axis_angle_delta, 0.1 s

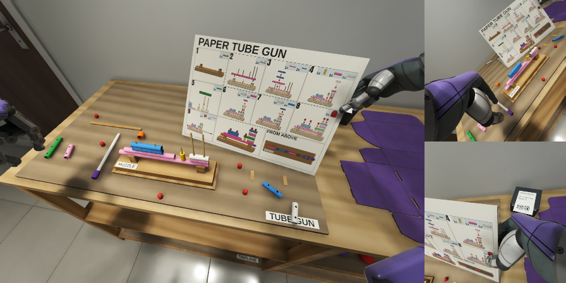R 414 -410 178, 1 70 -71, 70 -51 -50, 29, tips 15 24 124, 24 68 125, 7 69 125, -10 41 63. L 440 256 192, 0 1 -100, -71 71 0, 11, tips 15 -28 125, 15 -66 126, 7 -43 74, -10 -40 66. Base. Head -15 49. Camera 179 -20 428, 63 -17 -75, -26 -97 0

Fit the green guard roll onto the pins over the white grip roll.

right position: 0.0 -0.1 0.1; gripper: 3.0; thumb: 0.0 0.0 0.0; index: 0.0 0.1 0.0; middle: 0.0 0.1 0.0; ring: 0.0 0.0 0.2
left gripper: 1.2; thumb: 0.0 0.1 0.0; index: -0.1 0.0 0.0; middle: 0.0 0.0 0.0; ring: 0.0 0.0 0.0
base: 0.0 0.0 0.0
head: 0.1 -0.1
